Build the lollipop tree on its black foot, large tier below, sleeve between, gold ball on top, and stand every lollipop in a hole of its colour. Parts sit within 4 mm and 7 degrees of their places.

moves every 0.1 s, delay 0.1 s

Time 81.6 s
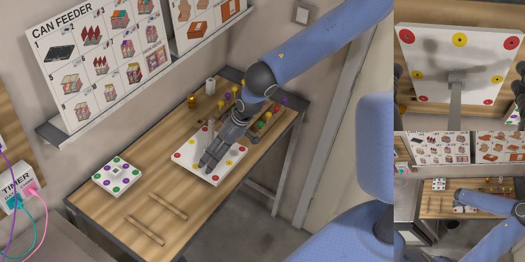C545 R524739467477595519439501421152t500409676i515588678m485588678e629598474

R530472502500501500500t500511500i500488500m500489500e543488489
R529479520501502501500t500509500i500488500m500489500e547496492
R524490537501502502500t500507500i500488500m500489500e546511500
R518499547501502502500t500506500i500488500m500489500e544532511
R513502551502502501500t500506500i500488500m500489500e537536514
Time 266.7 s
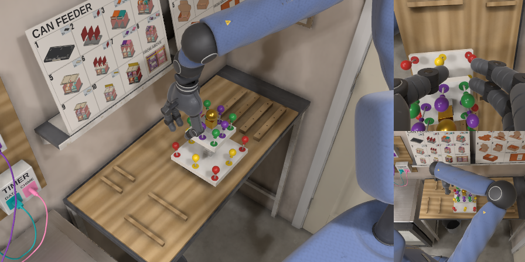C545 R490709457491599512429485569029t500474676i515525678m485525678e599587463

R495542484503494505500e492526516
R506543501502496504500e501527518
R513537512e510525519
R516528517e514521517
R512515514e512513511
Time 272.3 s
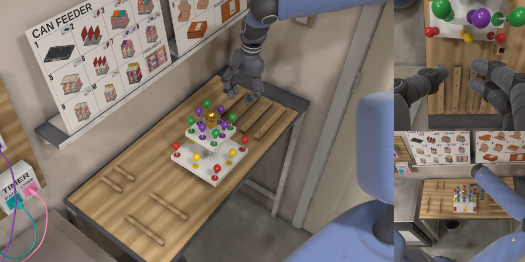C545 R539709497492599506420490560029t500474676i515525678m485525678e648590467

R505550499509494511500e532537515
R501537498504497505500
R497523497499501498500
R493515496494505492500
R491513497491506489500e462508512
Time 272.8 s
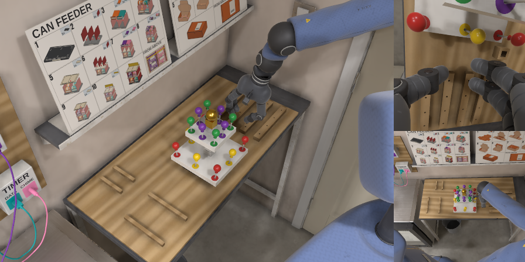C545 R541731498480597515419475553029t500474676i515525678m485525678e656603474

R492512498490507488500e462518516
R494510498490506489500e465517513
R496507496493504492500e473511508
R495502494497502496500e483504503
R494499493
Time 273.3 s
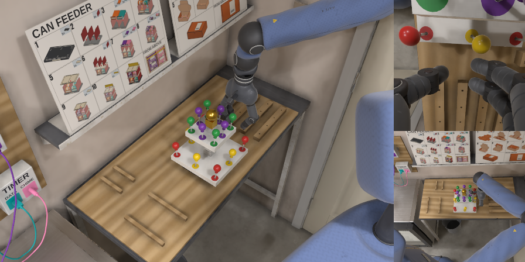C545 R538737497499600499422500563029t500474676i515525678m485525678e638608479

R495498492
R497499495
hold
hold
hold
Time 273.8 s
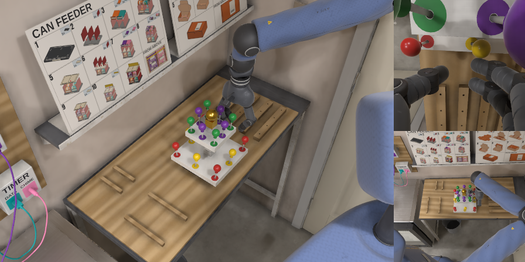C545 R536737495500600499423501564029t500474676i515525678m485525678e635608480

R503495503
R509491507
R520483507501499500500
R530477502501497501500e535489491
R537481487502495503500e549491488
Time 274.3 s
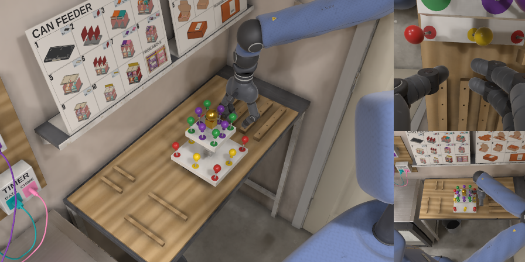C545 R541734498500600499422500563029t500474676i515525678m485525678e640607478

R539489471503492505500e555497487
R532496458504491505500e551502489
R521497451504490505500e541503491
R504498447503490505500e524502494
R491498446502491505500e509500497
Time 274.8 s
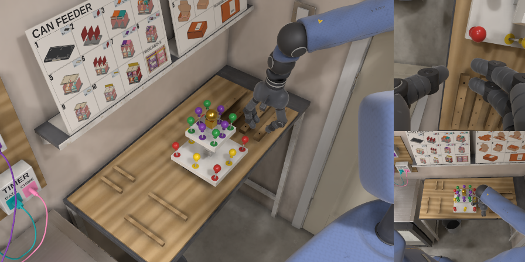C545 R558728482491599505415490551029t500474676i515525678m485525678e666604472

R484499447502492505500e498499500
R482499448501492505500e493499502
R481501453501492505500e489501504
R481505462501492505500e485504506
R479514482
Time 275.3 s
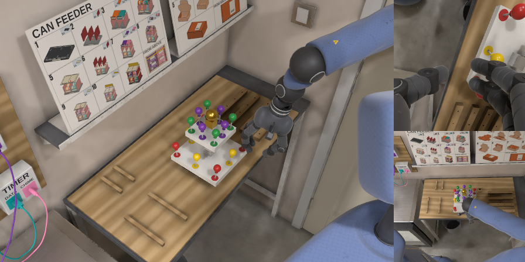C545 R550728456481598508409479537029t500474676i515525678m485525678e663601471

R478520501
R483516508
R488507507
R493501504
R494499503
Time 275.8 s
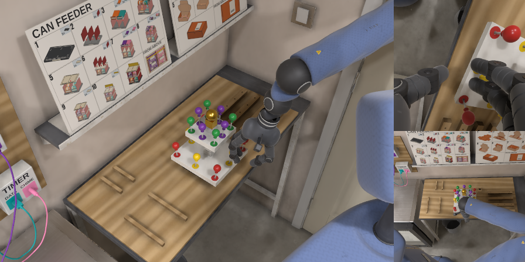C545 R541736454478597507408477533029t500474676i515525678m485525678e653606476

hold
R497499500
hold
hold
hold
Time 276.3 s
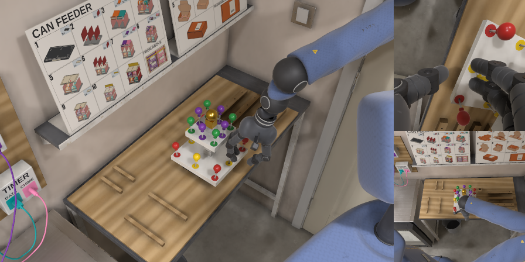C545 R539736455478597507408477533029t500474676i515525678m485525678e651607477

R502495496
R504489494500499500500
R503475494500498501500e519489490
R500461495499497502500e524484485
R497451496498496503500e526482482
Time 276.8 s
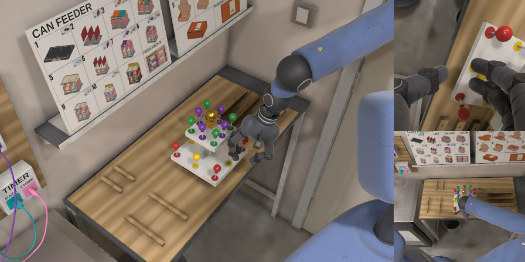C545 R541731454477597507408476532029t500474676i515525678m485525678e655604475

R493447499498495503500e524483482
R486448504498495502500e515484485
R479450508499493500500e501484489
R471455514500491497500e480479491
R465461517500490493500e461475492
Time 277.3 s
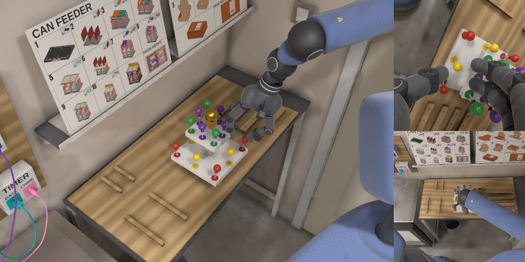C545 R535704455473596502407473524029t500474676i515525678m485525678e662593466

R460469521501490492500e449476493
R457475523502490492500e443478492
R455481525503489492500e437480491
R455486525503489492500e434484490
R460496522503490493500e438490491
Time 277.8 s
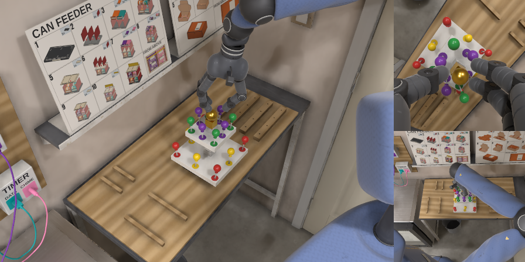C545 R515689468486599499401486505029t500474676i515525678m485525678e635580461

R466504518504490494500
R473510514504489496500
R477514510504487497500
R479522509504484498500
R478529507505482498500e467509500
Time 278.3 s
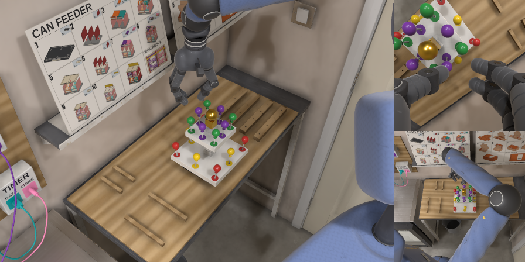C545 R498691478497600501401497483029t500474676i515525678m485525678e607577457

R479537506505482498500e467512501
R480541505505482499500e468515504
R481544505505482499500e471518506
R483544504505482499500e472520506
R485542504505483500500e476520506
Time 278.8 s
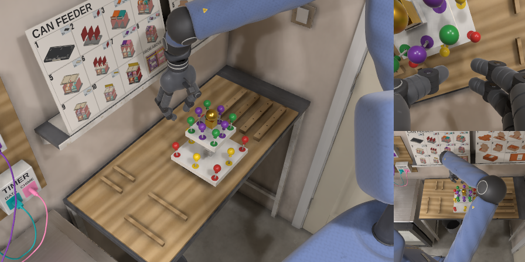C545 R487711483499600508413503452029t500474676i515525678m485525678e590583458

R488536504505486499500e478517505
R493528503505495496500e470514498
R497522503506503491500
R499520505507508488500e452518488
R500520506506510487500e455529495
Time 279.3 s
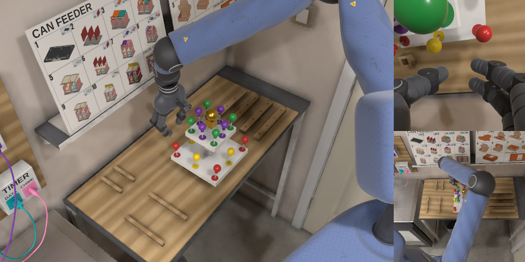C545 R482729486505599516422514439029t500474676i515525678m485525678e573591456

R503519506500510490500e470532505
R505516505495509495500
R507509502495506498500
R507503498497503499500
R506499495
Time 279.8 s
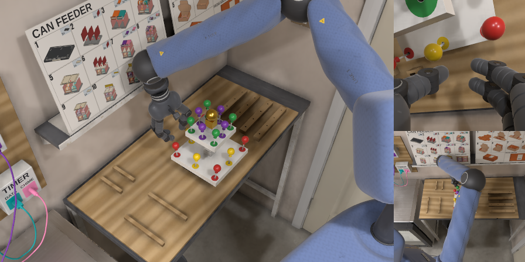C545 R484739489522597512417525451029t500474676i515525678m485525678e562602458

R505498493
R503499495
hold
hold
hold
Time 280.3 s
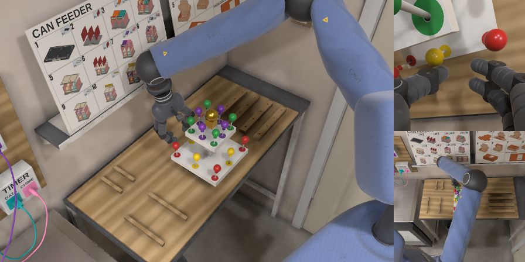C545 R487739487522597512416525451029t500474676i515525678m485525678e563602459

R497496500499499502500
R494492501498497505500
R494487499497495509500
R494483496496493512500
R495480495494492515500
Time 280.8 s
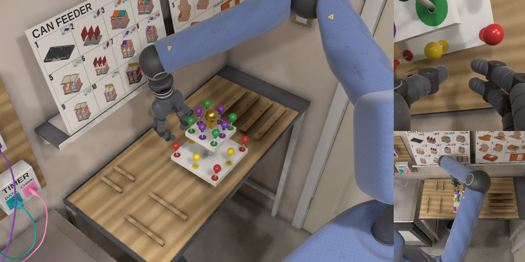C545 R485736488515598510417518447029t500474676i515525678m485525678e569601461

R495480495493491515500e549499520
R496482495493492514500e543502517
R494482493494494511500
R491475488497499505500
R488467481499504499500
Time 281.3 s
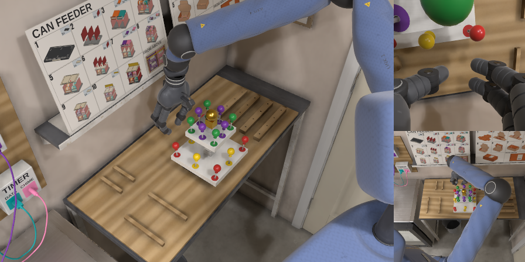C545 R482727485490600500424492435029t500474676i515525678m485525678e591599469

R486459475500507495500
R486455473500508494500e476476474
R487454474500508494500e475474471
R488457475500507494500
R490467481499505495500
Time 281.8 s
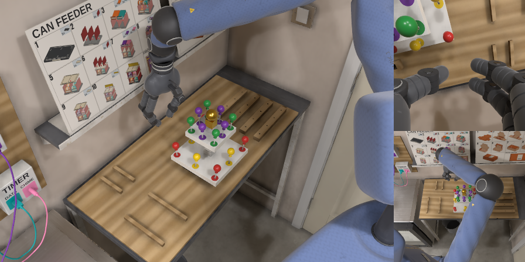C545 R475706474496600500417497444029t500474676i515525678m485525678e584587459

R493478487499504497500
R496489493500502498500
hold
hold
hold
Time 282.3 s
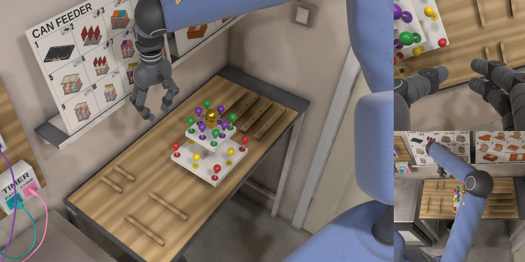C545 R472696468501600500414501449029t500474676i515525678m485525678e579582452

hold
R509497502
R521494506
R536490511e533493508
R546488514e542490508
R551486516e546490507
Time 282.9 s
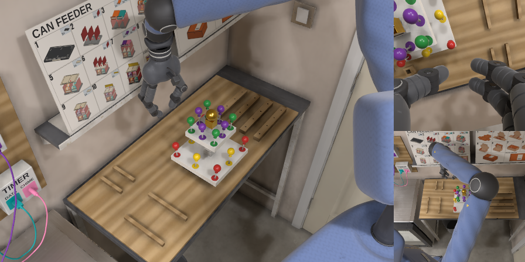C545 R480694471501600500414501449029t500474676i515525678m485525678e587580454

R552486516e546492506
R550487516e545493504
R549487516e544493501
R549487515e543494500
R547488514e541495499
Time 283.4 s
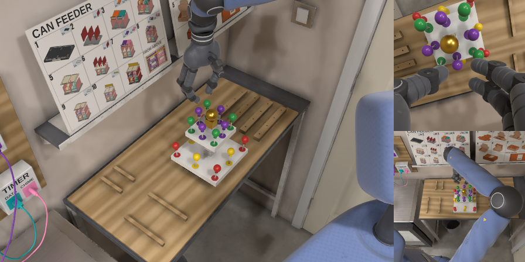C545 R508687480500600500414500449029t500474676i515525678m485525678e614575456

R537490511e531496498
R525493507e519498498
R511496503
hold
R498499498
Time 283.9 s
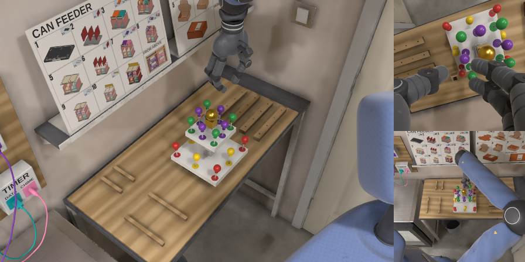C545 R526683485501600500414500449029t500474676i515525678m485525678e629572455

hold
hold
hold
hold
R500499498
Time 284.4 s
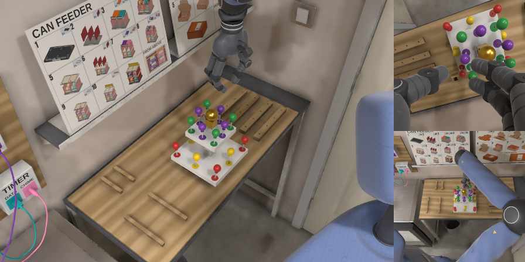C545 R526683485501600500414501449029t500474676i515525678m485525678e629572454

hold
hold
R499498498
hold
hold
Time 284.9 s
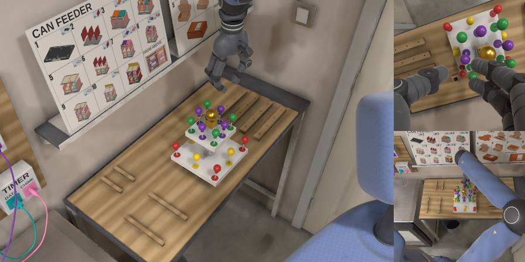C545 R526683485501600500414501449029t500474676i515525678m485525678e629572454

hold
hold
hold
hold
hold
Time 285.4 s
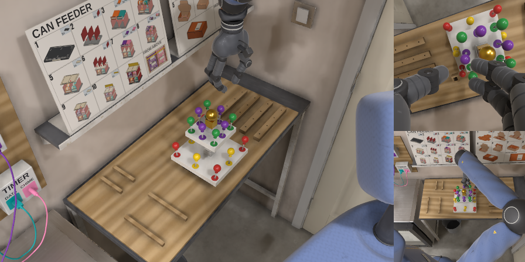C545 R526683485501600500414501449029t500474676i515525678m485525678e629572454

done
